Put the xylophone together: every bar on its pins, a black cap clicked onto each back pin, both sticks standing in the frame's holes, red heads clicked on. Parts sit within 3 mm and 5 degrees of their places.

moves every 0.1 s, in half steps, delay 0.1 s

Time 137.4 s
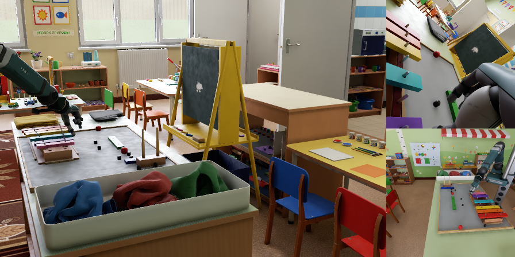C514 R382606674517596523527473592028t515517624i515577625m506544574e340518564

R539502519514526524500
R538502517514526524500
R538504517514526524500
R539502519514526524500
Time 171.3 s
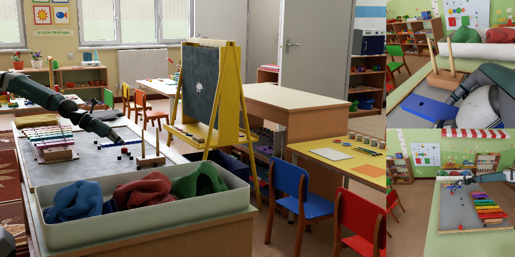C514 R429613650563567538551500414015t515526624i515567625m507545562e295556674

hold
hold
hold
hold
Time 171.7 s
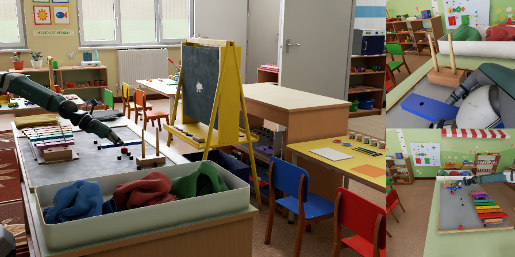C514 R429613649563567538551501414014t515527624i515567625m507545562e295555674

hold
R487472501
R475452505
R450452510t501508498i501491498
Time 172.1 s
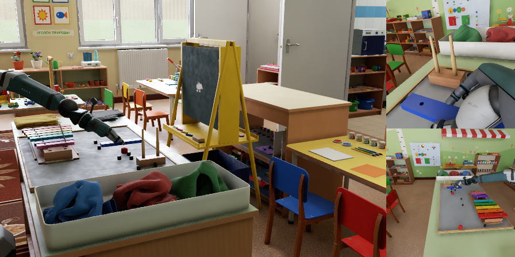C514 R427609650564567538551500414014t515527624i515567625m507545562e293550675

R425474518t501507499i501492499
R406488522
R398494527498498501500t501509498i501490498
R395496527t501512497i502488497
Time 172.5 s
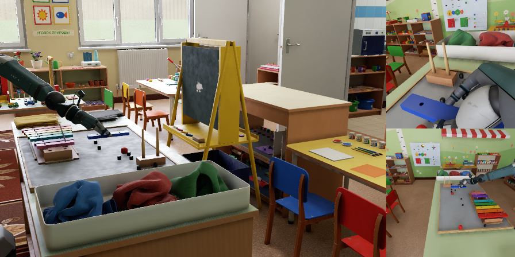C514 R410605654564567538551500414015t515526624i515567625m507545562e283530677

R396498528t501514496i502487496
R396498528t502515496i503485496
R394496529t502517495i503483495
R394496529498498501500t502518494i503482494
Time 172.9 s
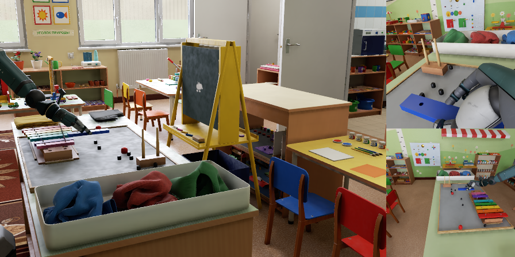C514 R390604659564567538552499414014t516527624i516567625m507545562e271516680

R394496529t502518495
R396498528
R396498528
R398498527
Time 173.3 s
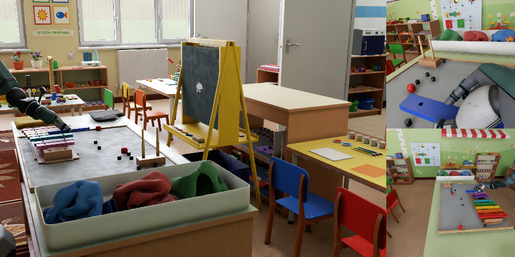C514 R369603665564567538552499415014t516527624i516566625m507545562e259506683

R406502525
R432514519
R462524511498498501500
R487522505t502515496i502485496
